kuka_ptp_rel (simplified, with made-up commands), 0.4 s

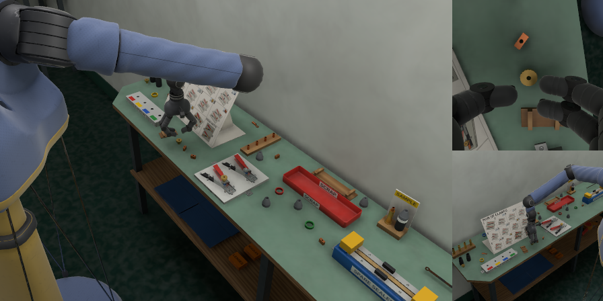R joints 56 56 -82 104 -74 -23 14, 624 -373 55, -1 0 -100, -50 87 0, 22, tips 0 -23 158, 15 22 160, -15 22 160. Torso joints 912. Base. Camera -801 -862 1163, 77 15 -63, 21 -98 2

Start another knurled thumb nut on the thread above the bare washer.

PTP_REL {A1 -1.94, A2 -0.57, A3 -0.50, A4 -1.98, A5 2.62, A6 -1.07, A7 -2.14}
GRIP(22.2)
